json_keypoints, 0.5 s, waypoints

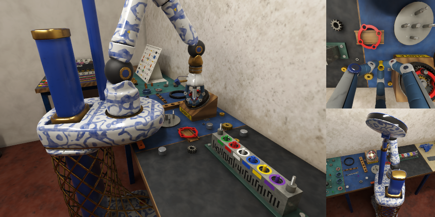R 377 108 146, -1 0 -100, 18 98 0, 11, tips 0 -13 146, 12 7 146, -11 7 146. Base. Camera 219 -753 509, 1 91 -41, 100 -2 -4
{"arm": {"points": [378.0, 107.8, 265.8, 374.2, 93.2, 145.8, 379.8, 123.5, 145.9], "thumb": [0.0, -12.8, 146.2], "index": [12.3, 7.2, 145.8], "middle": [-11.5, 6.7, 145.9]}, "base": [0.0, 0.0, 0.000]}

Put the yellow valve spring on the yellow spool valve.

{"arm": {"points": [461.9, -82.0, 289.9, 459.3, -92.4, 170.0, 463.0, -72.8, 169.9], "thumb": [0.0, -7.5, 143.9], "index": [5.3, 3.2, 142.5], "middle": [-3.5, 3.7, 141.9]}}
